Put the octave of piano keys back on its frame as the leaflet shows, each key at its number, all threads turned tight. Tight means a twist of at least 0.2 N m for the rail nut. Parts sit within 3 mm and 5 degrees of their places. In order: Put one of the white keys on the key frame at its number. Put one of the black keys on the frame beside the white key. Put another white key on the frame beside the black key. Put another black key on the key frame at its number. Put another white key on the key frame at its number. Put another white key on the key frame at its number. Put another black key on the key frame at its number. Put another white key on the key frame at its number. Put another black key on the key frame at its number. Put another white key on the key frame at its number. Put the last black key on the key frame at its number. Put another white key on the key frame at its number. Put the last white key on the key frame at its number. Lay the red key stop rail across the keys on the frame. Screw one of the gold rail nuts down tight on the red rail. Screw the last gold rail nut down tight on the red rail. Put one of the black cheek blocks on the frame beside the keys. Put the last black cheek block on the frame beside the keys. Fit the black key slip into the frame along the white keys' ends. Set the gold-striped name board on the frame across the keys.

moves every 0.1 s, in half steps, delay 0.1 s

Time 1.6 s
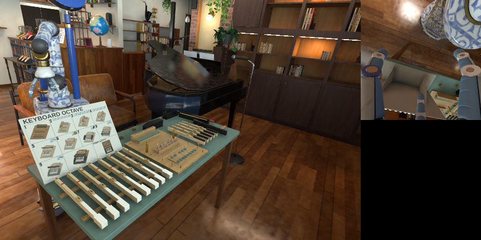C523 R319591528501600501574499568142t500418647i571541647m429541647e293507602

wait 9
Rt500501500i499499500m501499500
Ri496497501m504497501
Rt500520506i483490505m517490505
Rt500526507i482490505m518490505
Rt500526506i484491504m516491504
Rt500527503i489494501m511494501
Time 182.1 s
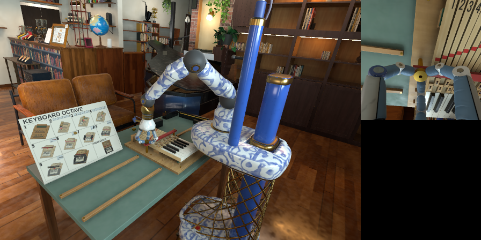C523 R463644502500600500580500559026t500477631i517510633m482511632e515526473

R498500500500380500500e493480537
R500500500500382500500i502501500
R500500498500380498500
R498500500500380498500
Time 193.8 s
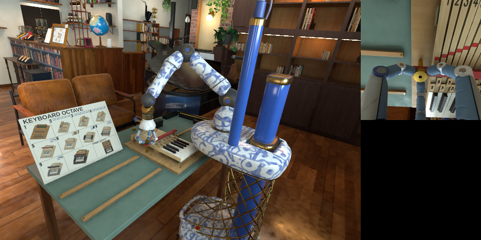C523 R463644502500600500590500544026t500479634i519511633m482511633e508523535

R502500502500506500500i495497500m505497500
R502500502500510500500t500500499i499500499m501500499
R500500500500516500500t500505497i496498496m505498496
R500500500500526500500t500509496i492496494m509495493
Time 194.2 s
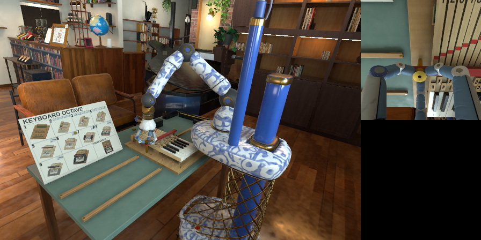C523 R464644502500600500592500538024t500478633i516509633m484509633e508522535

R500500500500542500500
R502498500500572500500
R502498498500602500500i491496495m509493494
R502498498500616500500t500507497i490495494m510493493e506482452
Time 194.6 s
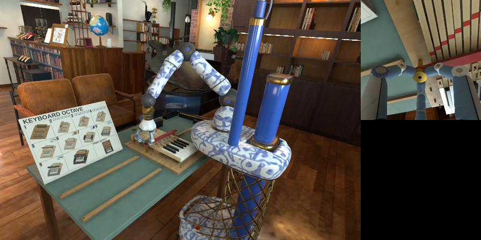C523 R464644502500600500600500498021t500480632i516508632m485509632e508521531

R502498498500620500500t500508496i489495493m511492492
R500498498500620500500
R500498498498620500500
R500498498500620500500
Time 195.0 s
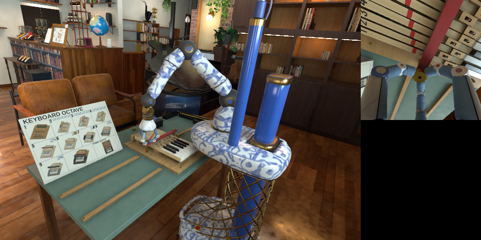C523 R464645502500600500562500421020t500480632i515508632m485509632e509518522

R500498498500618500500
R500498498500618500500
R500498498500620500500e506496454
R498498498500620500500
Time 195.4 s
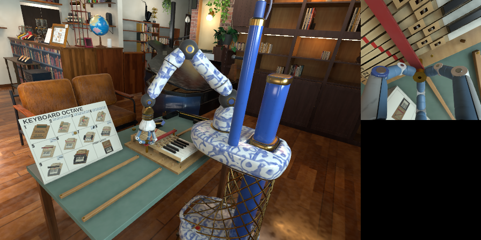C523 R463645501500600500479500402020t500480632i515508632m485509632e510517514

R498498500500618500500
R500498500500620502500
R500498500500620502500
R500496500500618500500
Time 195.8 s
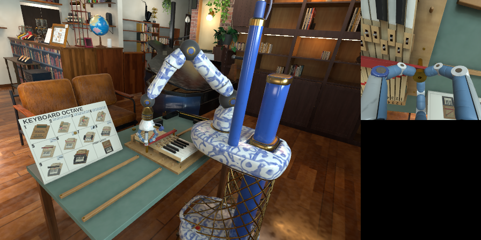C523 R463644501500600500411500454020t500480632i515508632m485509632e510517505

R500496500500618500500m511491491e506504454
R500498500500620502500
R500498500500620502500
R500496502500620502500
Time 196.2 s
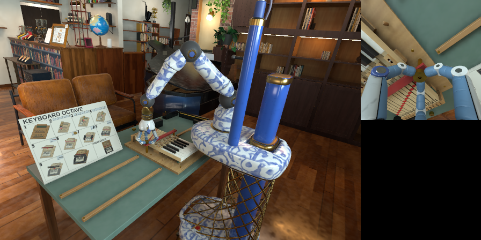C523 R462644502500600500408500539020t500480632i515508632m484509632e511518496

R500496502500612500500
R500496500500572500500
hold
hold
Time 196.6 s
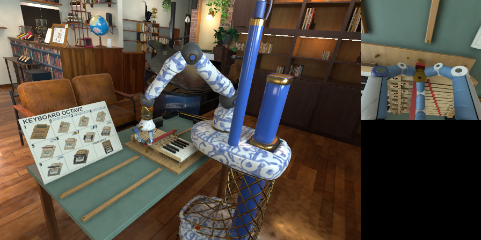C523 R462644502501600500450501587020t500480632i515508632m484508632e512519489

hold
R500496500500492500500t500504498i494497497m506495496
R500496500500484500500t500499500i499500500m501500500
R500496500502470500500i501500500m499500500
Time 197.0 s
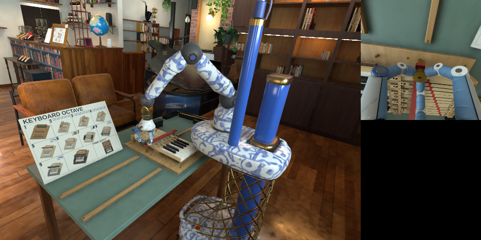C523 R462644502500600500448501585021t500480632i515508632m484509633e512519489

R502498500502452500500t500499499i502501499m499501499
R502500500500424500500t500498499i502501499m499501499
R502500500500402500500t500497500i503501500m499502499
R500500498500394500500t500495500i505503500m496504499e496494530
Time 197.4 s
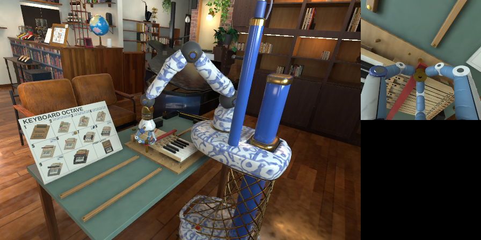C523 R463644502500600500417500555026t500478632i517509632m481510633e512518493

R500500496500392498500t500497501m496503500
R502500498500392498500i503503500
R502500500500398500500
R502498500500434500500i501501501
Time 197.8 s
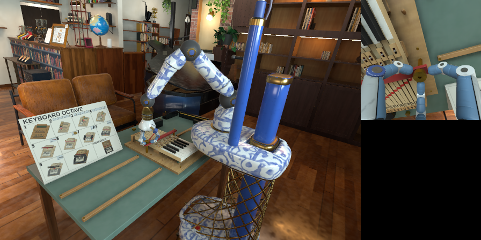C523 R463644502500600500402500480035t500474633i521512632m478513632e511517500

hold
hold
R500500500
Rt500504500i498498500m502499500
R498500500t500506500i496497500m504498500
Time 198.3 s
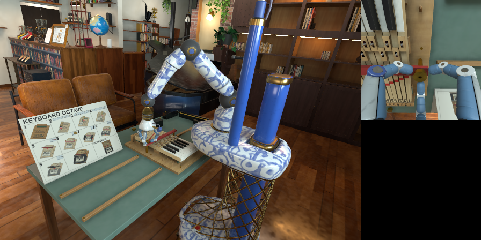C523 R463644501500600500408500461035t500474633i522513633m478513632e511516503

R498502502500502500500i496497500
R498502502500504500500t500504500i495497500m504498500
R498502502500504500500t500498500i495497500m504498500
R498500500500506500500i495497499m504498500
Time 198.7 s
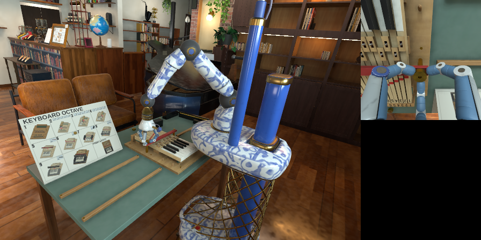C523 R463644502500600500407500463026t500479633i518510633m481511632e511517503

R500500500500508500500i499500499m504497500
R502500500500510500500m504497500
R502500500500514500500t500504498i495498497m504498498
R500500500500526500500t500509495i488493492m510494492
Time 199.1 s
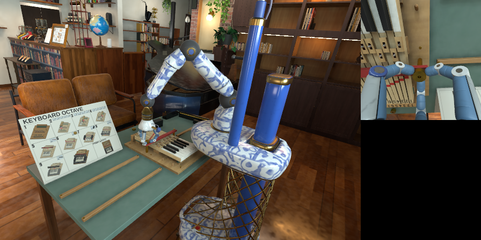C523 R462644502500600500405500468023t500477633i516509633m485509633e510517502

R502500500500542500500t500514492i483490487m515490487
R502498500500572500500i483490488m515490487
R502496502498600500500t500511493i486491489m514491489
R502496502500614502500t500512493i484490488m515489488
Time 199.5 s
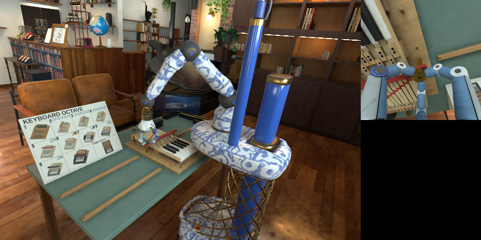C523 R462645502500600500400500500018t500480632i513508631m487509632e511517499

R504496502500618502500t500514491i482488485m517488485
R504494502500620502500t500516490i480488483m519487483e510506453
R506494503500620500500
R506494501500620500500m518487484
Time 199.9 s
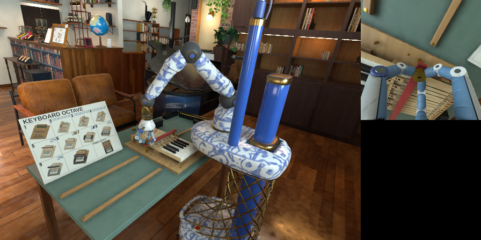C523 R462645502500600500433500575018t500480632i513508631m488509631e512519491

R504494499500610502500m517486484
R502494498502570502500
R502494498502528500500
R500494498500506500500
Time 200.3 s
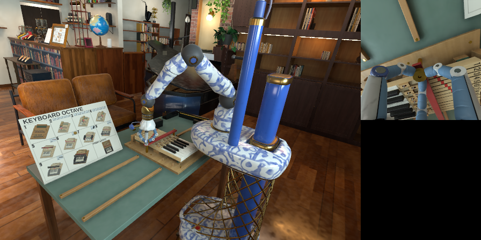C523 R463645502500600500500500600018t500480632i514507632m489510631e513521484

hold
R500494498500502500500i478489482m515484485
R500496498500516500500
R500496498500530502500
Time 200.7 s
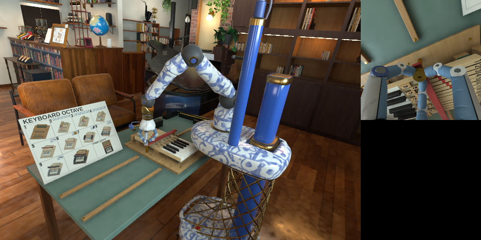C523 R463645502500600500503500600018t500480632i514507632m489510631e513521484

R500496498500540502500
R500498496502542500500
R500498496502544500500i477490481m514483485
R500496498500542500500
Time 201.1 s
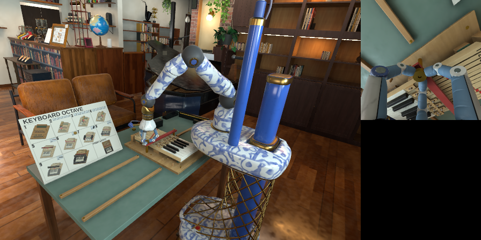C523 R463645502500600500527500596018t500480632i515507632m490511631e513522481

R500496498500528500500
hold
Rt500516489i476492481m512481485
hold
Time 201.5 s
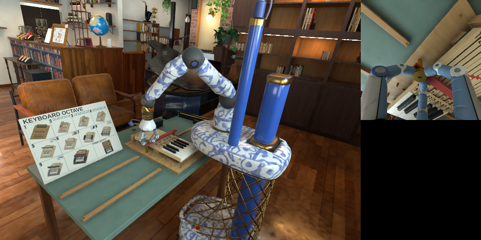C523 R463645502500600500545500589018t500480632i515506632m490511631e514523479

R500498498500504500500
R500498498500518500500
R500496498500532500500i476492481m512480485
R500496498500540500500
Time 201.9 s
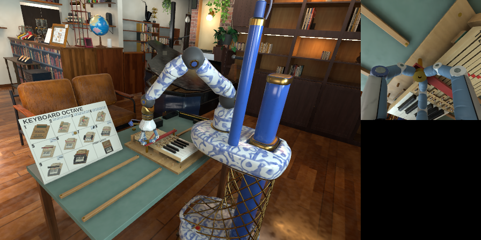C523 R463645502500600500549500587018t500480632i515507632m490511631e514523479

R500498498500544500500
R500498496500546500500i476493481m511479485
R503496492500542500500
R503496492500528500500i479496483m511477484
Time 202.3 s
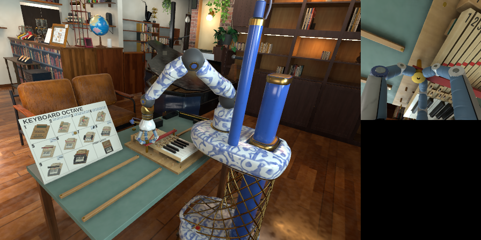C523 R463645503500600500572500569017t500480632i512504631m489512632e514525476

R503496492
Ri478498484m510475484
hold
Rt500512492i484496488m509480488
Rt500504498i494500497m504494497
Rt500499500i500501500m500500501
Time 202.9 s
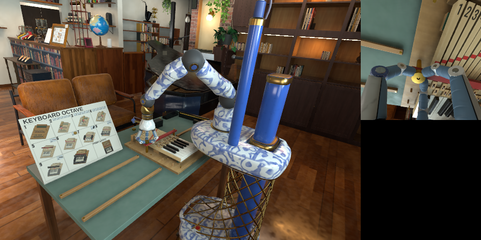C523 R463645503501600500580500560017t500480632i512504631m490513632e514525476

Rt500499500i500501500m499500500
Rt500498500i500501499m497499500
Rt500498499i499501498m497499499
Rt500494499i503504498m492501499
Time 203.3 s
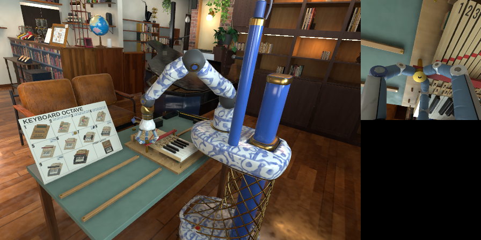C523 R463644502500600500580500560023t500478632i517505633m489516633e514525475

Rt500492501i508509499m488503500
Rt500495501i509510499m488500500
Rt500499501i506508501m493498501
Ri502503501
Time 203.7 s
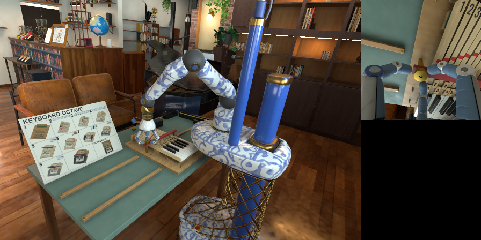C523 R463644502500600500580500560039t500471632i523512631m479517632e514525475

Ri499500501
Rm500499500
hold
hold
R500488500t500499500i501500500m499500500e509498493
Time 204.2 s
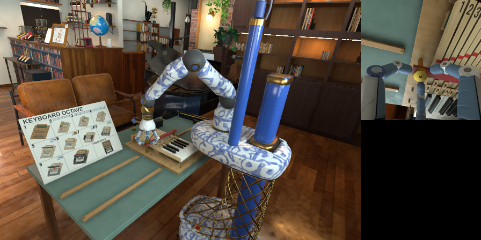C523 R463644502500600500580500560040t500472632i525515632m476514633e514525475

R500472502502498500500
R495450511502488500500
R489438527500474500500
R473454557500446500500
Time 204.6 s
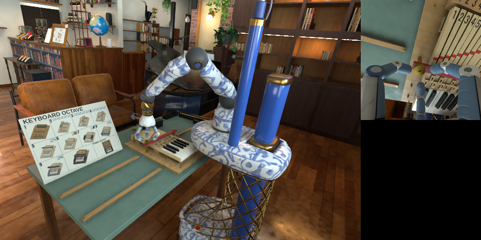C523 R462637503500600500576500564042t500471633i525515632m475514633e517523475

R461480584500418498500
R454502597500406498500
R454516597500404498500
R456524595500404500500
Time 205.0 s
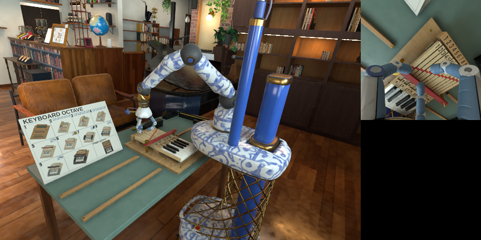C523 R454634521501600500528500596042t500471633i525515632m475514633e512520488

R456528595498404500500e452532581
R456530595498406500500
R456530593500406500500
R456530595500406502500
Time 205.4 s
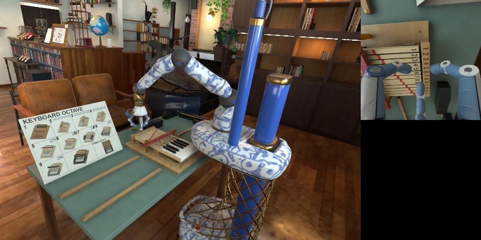C523 R445640540501600500460501592042t500471633i525515632m475514633e501527505

R456530595500406502500
R456530593500406502500
R456530593500406502500
R459528588500412502500
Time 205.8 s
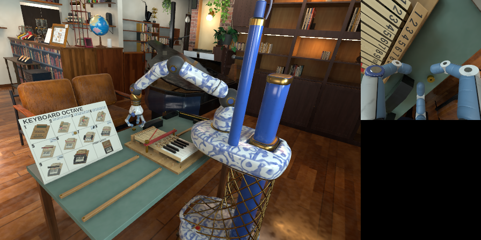C523 R436646560501600500411501545042t500471633i526515632m475514633e495538524

R464524576500424500500
R475516553500446500500
R484512532502466502500
R492506515502482502500
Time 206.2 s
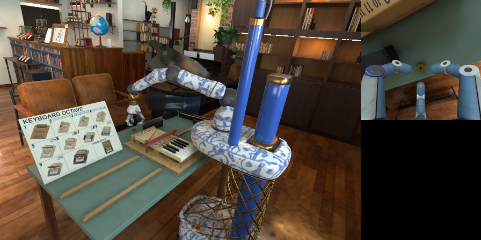C523 R429650575501600500400501498042t500471633i525515632m475514633e493553539

hold
hold
R498498498
hold
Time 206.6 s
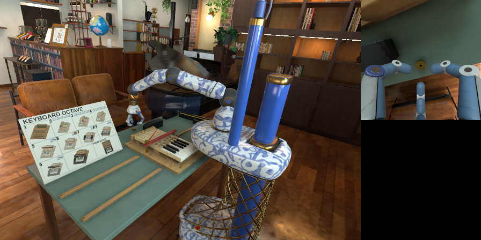C523 R429651576500600500400500492042t500471633i525515632m475514633e493555541

hold
R500508502
R498518504
R498528504
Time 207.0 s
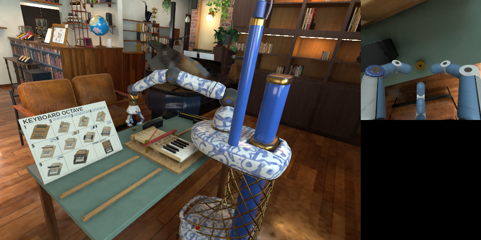C523 R428652576500600500400500492042t500471633i525515632m475514633e493555541

R500534502
R500536500
R500536500
R500528500
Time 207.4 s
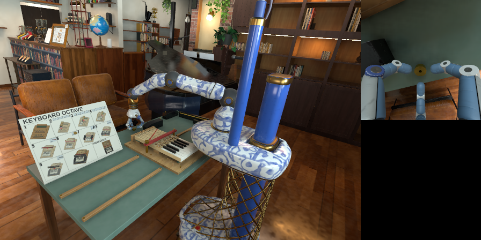C523 R428659576501600500400501492042t500471633i525515632m475514633e492561542

R500520500
R500510500
hold
hold
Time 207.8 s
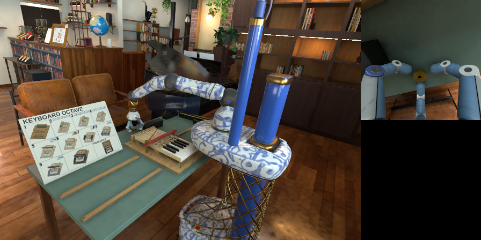C523 R428663576500600500400500492042t500471633i525515632m475514633e492564542

hold
Rt500505500i496498500m505498500
hold
R500500500t500505500i496498500m505498500
Rt500503500i496498500m504497500
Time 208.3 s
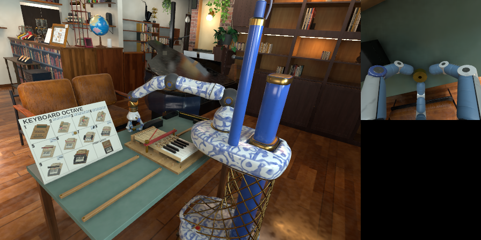C523 R428663576500600500400500493034t500476633i523513632m478513633e492564542

Rt500502500i496498500m504497500
Rt500503500i496498500m504497500
Rt500503500i496498500m505497500
Rt500504500i496497500m505497500
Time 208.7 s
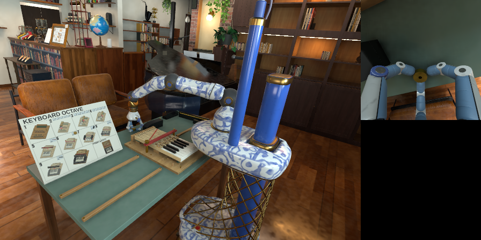C523 R428663576500600500400500493025t500479633i518511632m483510633e492564542

Rt500499500i496497500m501500500
Rt500501498i498498498m503498497
Rt500505496i493496495m508495494
Rt500507496i492496494m510494493
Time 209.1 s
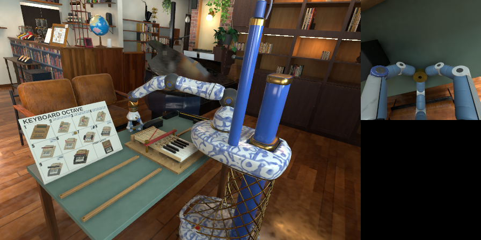C523 R428663576500600500400500493023t500479632i517509633m484509633e492564542

hold
Rm508495495
hold
hold
R500486500
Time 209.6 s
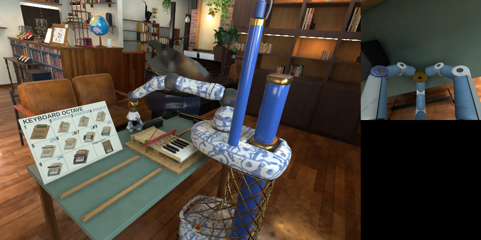C523 R428663576500600500400500493021t500480632i516509631m485508632e492564542

R500468500
R502438500500498500500
R508418497500490500500e512432487
R536422486500460500500i492497495m509495494e522402483
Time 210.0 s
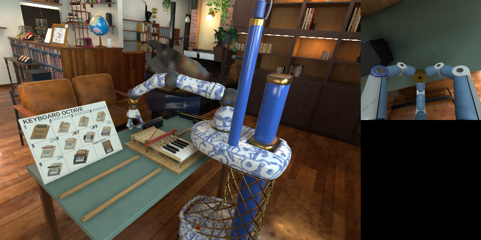C523 R428657577500600500400500492021t500480632i516509631m485508632e492559542

R568440474500428500500t500507496i491496494m510494493e538384485
R589460467500406498500t500508496i490495494m511493493
R595474465500398498500i489495494m512493492
R595482463500396498500
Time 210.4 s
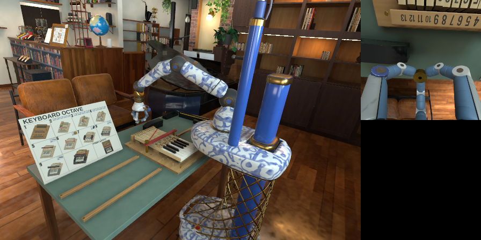C523 R440644572499600501414499449020t500480632i516509631m485508632e500536539

R597484464500394496500
R599484462500394496500
R599484464500394498500
R597484464500394498500
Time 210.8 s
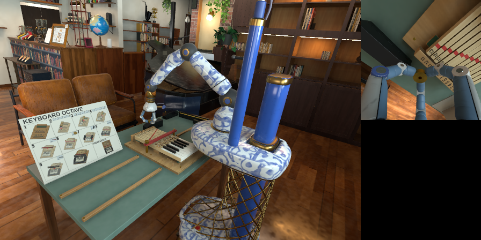C523 R461640564498600501473500404020t500481632i516509631m485508632e513520541

R597486464498396498500
R597492464498396498500
R597498464500396498500e556466507
R593500463500400498500e548470502
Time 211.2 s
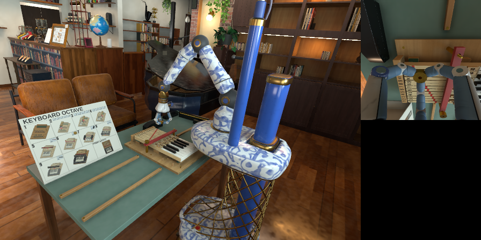C523 R481638556498600500547501412020t500480632i516509631m485508632e528509544

R585498466498408498500e547476508
R563498478498430498500e540486517
R540500487500456498500e530496518
R517500492500480500500e515500512
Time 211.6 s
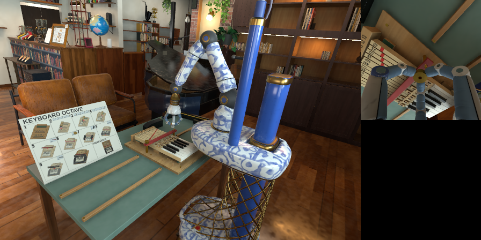C523 R499638549499600499591501459020t500481632i516509631m485508632e537504545

R506500497e505502507
Rt500505497i493497496m508494495e500502504
R500500502498500498500
hold
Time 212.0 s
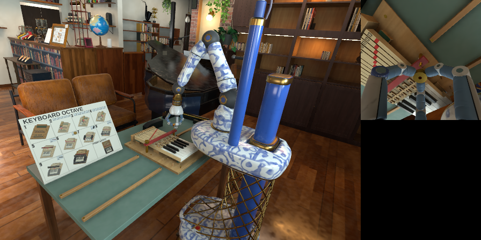C523 R501638548499600499594501467020t500480632i516509631m485508632e540504546

hold
R500504502
R498510504502500500500
R497516506e487510506
